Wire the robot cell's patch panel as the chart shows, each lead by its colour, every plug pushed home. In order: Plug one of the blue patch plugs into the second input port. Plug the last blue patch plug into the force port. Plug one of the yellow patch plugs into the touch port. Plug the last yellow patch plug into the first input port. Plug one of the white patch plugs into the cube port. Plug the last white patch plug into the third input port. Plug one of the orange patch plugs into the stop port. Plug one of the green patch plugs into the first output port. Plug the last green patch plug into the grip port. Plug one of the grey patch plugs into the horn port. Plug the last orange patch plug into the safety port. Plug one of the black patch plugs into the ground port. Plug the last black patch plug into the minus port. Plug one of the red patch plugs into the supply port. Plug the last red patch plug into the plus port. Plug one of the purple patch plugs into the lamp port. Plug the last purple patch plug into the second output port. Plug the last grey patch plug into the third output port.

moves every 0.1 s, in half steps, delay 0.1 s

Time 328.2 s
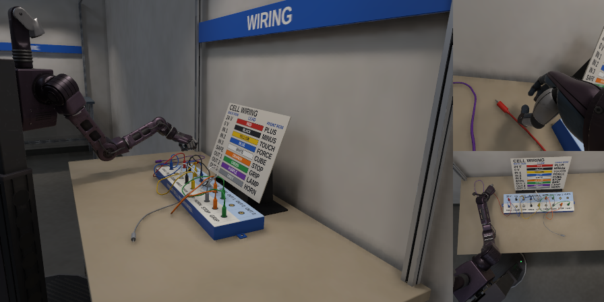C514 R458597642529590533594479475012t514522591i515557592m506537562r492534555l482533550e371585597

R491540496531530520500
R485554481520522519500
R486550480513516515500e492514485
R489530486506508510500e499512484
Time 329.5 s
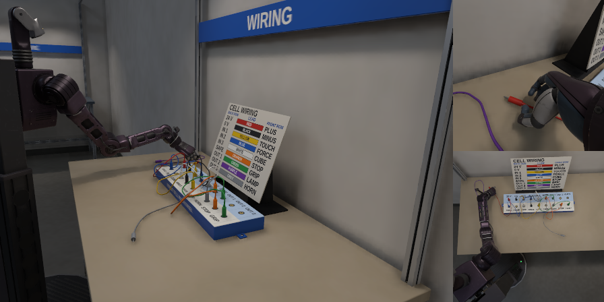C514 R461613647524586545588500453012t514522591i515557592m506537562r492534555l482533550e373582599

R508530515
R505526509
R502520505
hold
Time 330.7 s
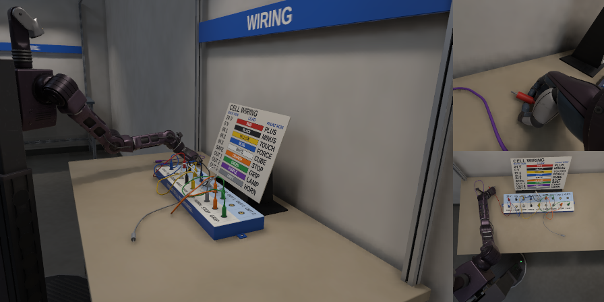C514 R463618649524586546588500453006t515526590i515552591m505537562r492534555l482533550e376580600

hold
Rt499497500i500495500
Rt499500499i500499499
R496502500t500506497i501494496m501500498r500500498l501500499
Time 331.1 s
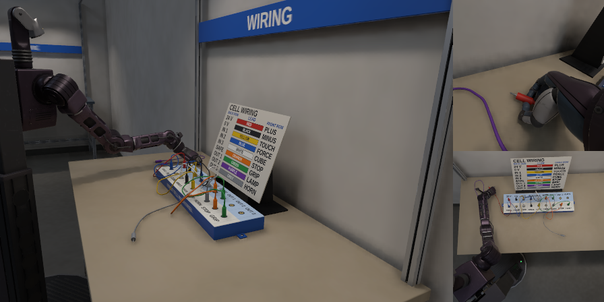C514 R463618649524586546588500453005t515525590i515549591m505537562r492534555l482533550e377580600

R496492500t501513494i502489493m501500497l501500498
R496478498t502517492i503485491r500500497
R498458499t501514493i502488493m500500497l501500498
R497446501t501510496i502491496r500500498l500500498
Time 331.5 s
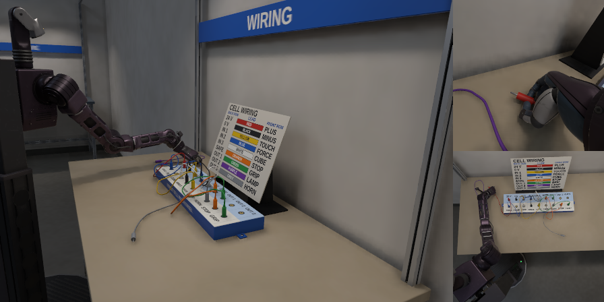C514 R463615649524586545588500453001t515529589i516548590m506537559r492534553l482533548e376580600

R497442501t501506498i501494497m500500497r500500498
R498448499r500500498l500500498
R498466499i499493497m500500497r500500498
Rr500500498l500501498
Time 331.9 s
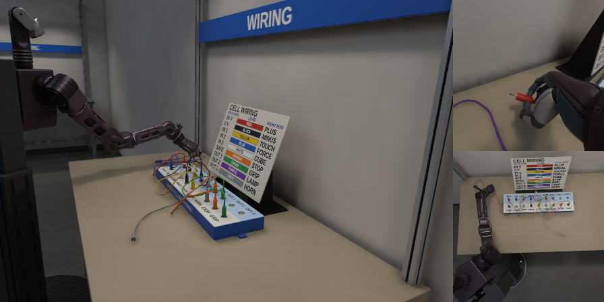C514 R463606649524586545588500453002t515528589i516548591m506537556r492533550l482533545e375579602

hold
Rm500501498r500501498l500501498
hold
R499480497498496495500
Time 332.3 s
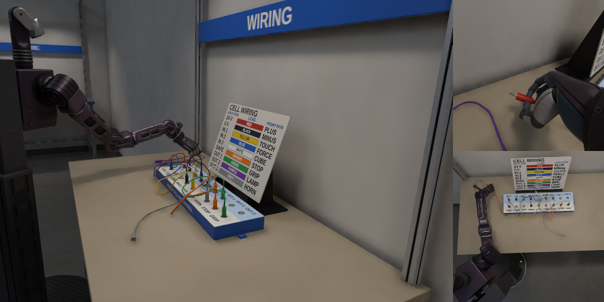C514 R463606649524586545588500453003t515528589i517548591m506538553r492534548l482534543e375579602

R504446497495488484500
R508414493490480475500i500493496r499501499l500501499e511510478
R509400487488474470500e525516463
R509404478486470469500t502508497i501492495e529518454
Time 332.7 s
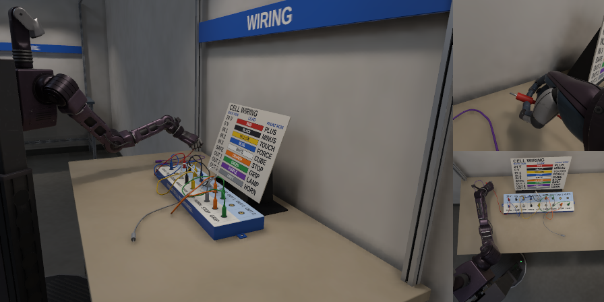C514 R465592648531585544592486463003t515528589i516548591m506538553r491535547l482535543e377581599

R509412469485468468500t502510496i502490494r500501500e520518459
R510422458482468469500t502512495i502489493
R508438444479468470500t502513493i501487491
R504454433475466470500t502515492i501485490
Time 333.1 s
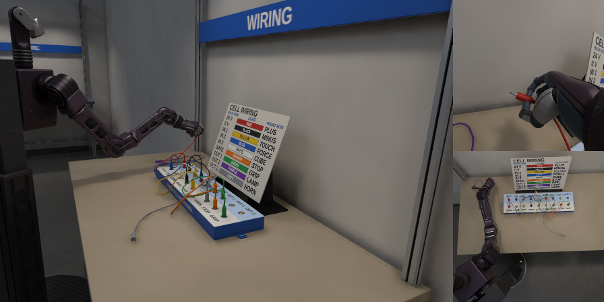C514 R467578641539582541592464486002t516529589i517548591m506538553r491536547l482535542e382584589

R501468425472466471500t502513494i502487492m500500499
R497478425469468472500t502514493i503486491
R492484429466470474500t502516491i504484490
R489484437463470475500
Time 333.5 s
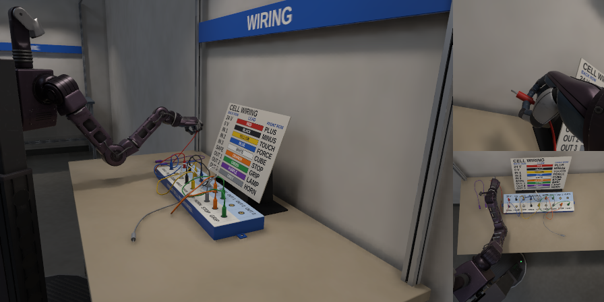C514 R468573626546582534584447514002t517529589i515548591m506538552r491536547l482535542e387588570

R485484444461470474500t502518490i504483489
R483482449461470474500t501518491
R481482453461472474500
R478482454461472476500t501516492i504485490
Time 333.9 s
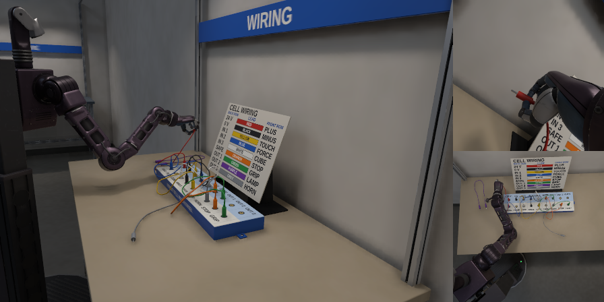C514 R465570616555580523568441543001t516529590i515548591m506538552r491536547l482535542e392587552

R478484454461472476500t501515492r500501499
R479486452461472476500t501512494i503487493
R481488448461472476500t501514493i503486491
R481490444460472478500t501512494i503487492
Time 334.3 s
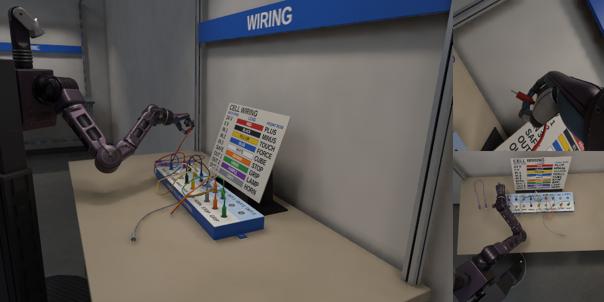C514 R462567606564575513549446569002t516529590i515548592m506538552r492536547l482535542e395580533

R483494440460472478500t500508497i502491495
R484502438460472478500
R484512437460474478500
R483524436460474478500
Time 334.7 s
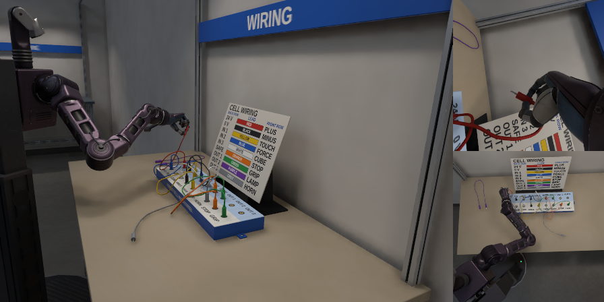C514 R459567594573568507528461588002t516528590i516548592m506538552r492537546l482535542e393571516

R483538436460476478500
R484554438462480477500
R484572443462484477500
R484582452466486479500
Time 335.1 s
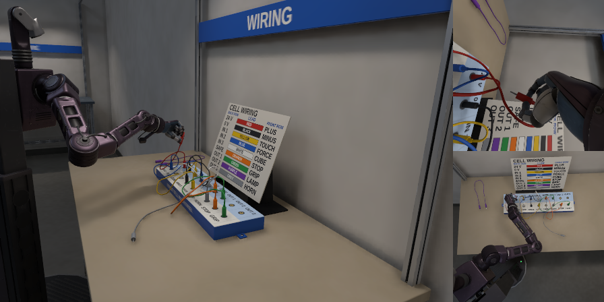C514 R457576582582557502510482598002t516528590i516548592m506538552r492537546l482535542e385565502

R484582465470490483500
R486574475478494487500
R488562483483498489500
R491544491490498493500
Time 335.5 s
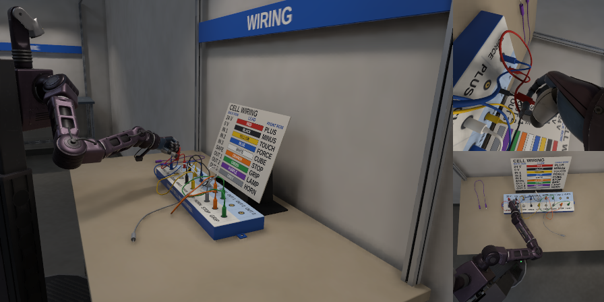C514 R454590576588548498504498600002t516528590i516548592m506538552r492537546l482535542e377567500

R495522497
hold
R499500502
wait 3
R499512506
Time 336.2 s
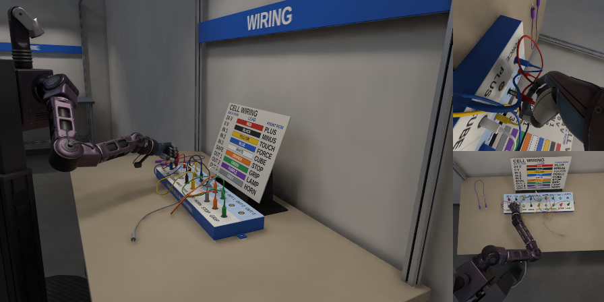C514 R454593575588547497503500600002t516528590i516548592m506538552r492537546l482535542e376568500

R500522509
R498522508
hold
hold
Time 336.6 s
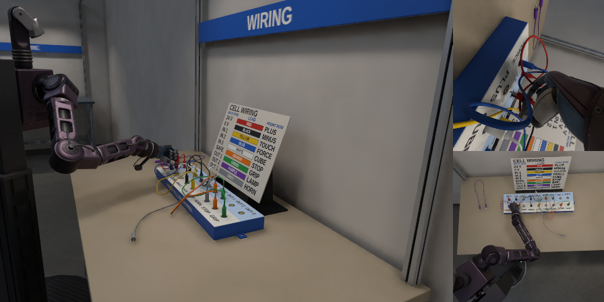C514 R454596576588547497503500600002t516528590i516548592m506538552r492537546l482535542e375570501

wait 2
R501504503
R500508504
R500510504
R499510502
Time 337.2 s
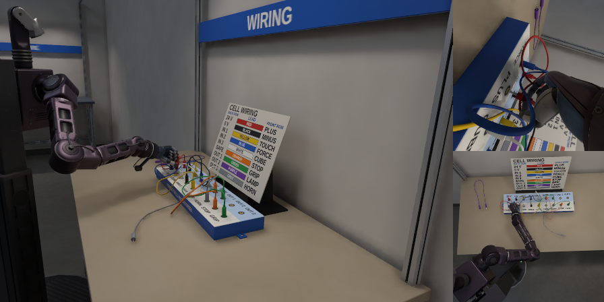C514 R454597576588547497503499600002t516528590i516548592m506538552r492537546l482535542e375571502

R499508502
R497506501
R499504502
R499504502
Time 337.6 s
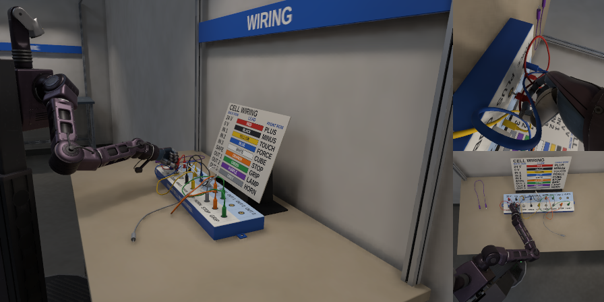C514 R454599576588547497503499600002t515528590i516548592m506538552r492537546l482535542e375572502

hold
Rt501510495i501490494
Rt501512494i501488493
Rt501514493i502486492
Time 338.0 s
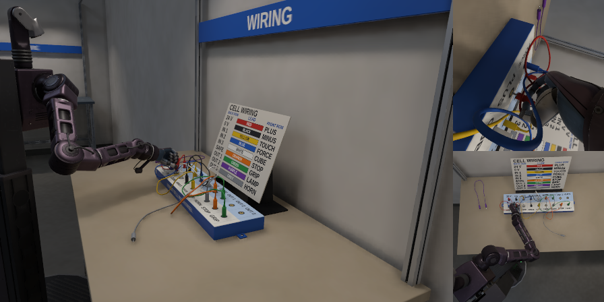C514 R454599576588547497503499600002t515528590i516548592m506538552r492537546l482535542e375572502

Rt502516491i503485490
Rt502517490i502483488
Rt503519489i504482487
Rt502515492i503485491
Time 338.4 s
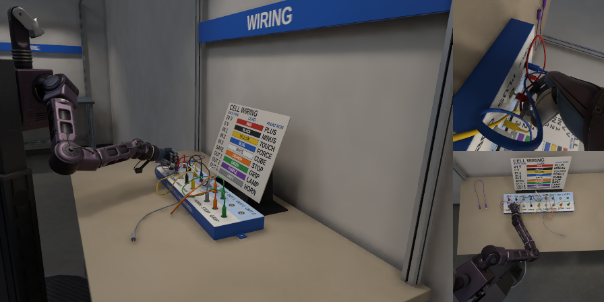C514 R454599576588547497503499600002t514529590i515548592m506538552r492537546l482535542e375572502

Rt501510496i502490495
R495502502t501508496i502491495
R491504500
R489510499t502510495i502489494
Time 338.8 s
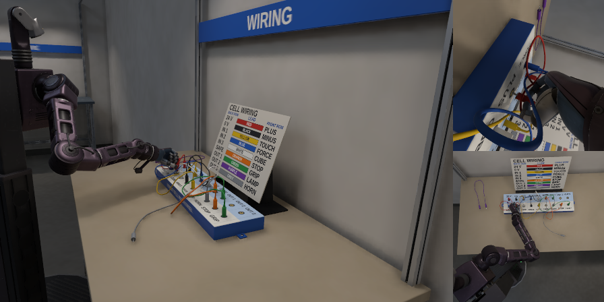C514 R454599576588547497503499600002t514528590i516548592m506538552r492537546l482535542e374572502

R494514499t502512494i502487493
R497516501t502514493i502486491
R499516502t502516492i503484490
R499520502t503517490i504483488
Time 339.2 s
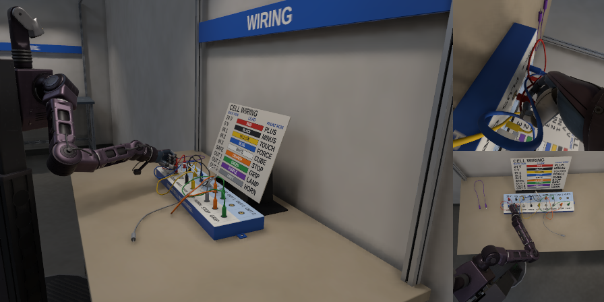C514 R453601576588547497503499600002t514529590i516548592m506538552r492537546l482535542e373573502

R500522500t504519489i504482487
R500524500
hold
R500514500
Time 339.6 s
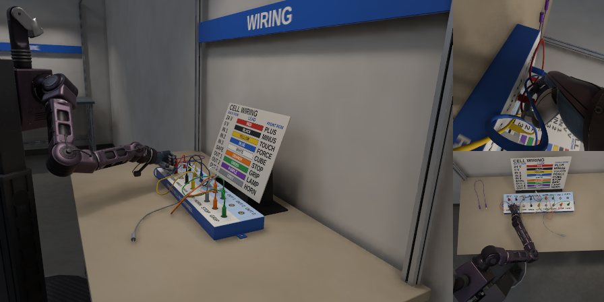C514 R453602576589546498503499600001t512529590i515548591m506538552r492537546l482535542e372574503

hold
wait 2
R498504499
R497496501
R497492501
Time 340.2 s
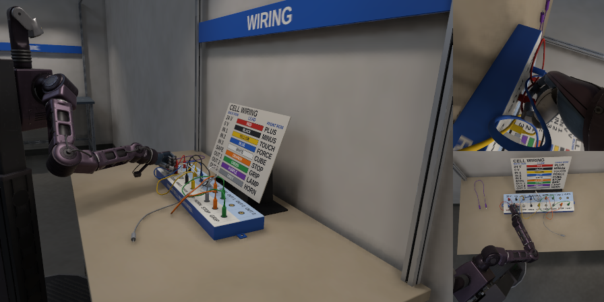C514 R453602576588547498503499600001t512529590i515548591m506538552r492537546l482535542e373573503

Ri504482488
Rt503513493i503488492m500500503r500499501l501499502
R495496502t501502500i500500498m500498506r500498505l501499503
R481486502t500494501i499508500m500499506r500498508l501498505
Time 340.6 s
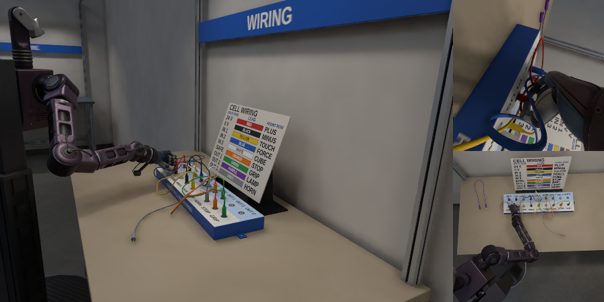C514 R452602576588547497503500600002t514529590i515548592m506538554r492536547l482535543e372573502

R467474504t500492501i499510500m500500505r500499505
R456454503t500492501i499509500m500500505r500500502
R456440503t500496499i500504500r500500502l500500501
R461428503t500500499l500500501
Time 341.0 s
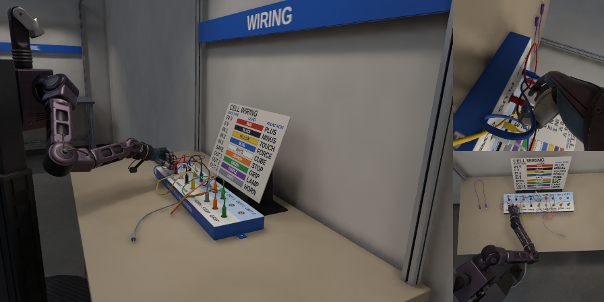C514 R446596576588547497503500600014t514521591i514558591m506536561r492534553l482533547e369571499

R467428504i500499500
R478450505l500500501
R489476504l500500501
Rl500500501
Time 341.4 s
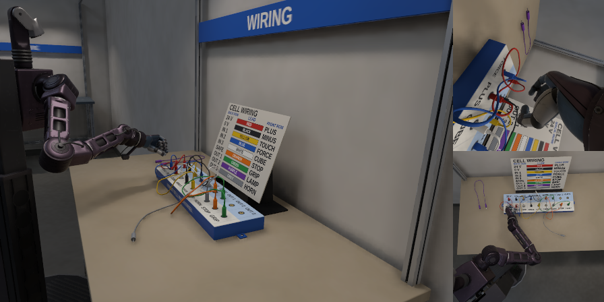C514 R441584576588547497503500600013t514522590i514557591m506536562r492534555l482533549e370568497

Rl500500501
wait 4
R500500504
hold
hold
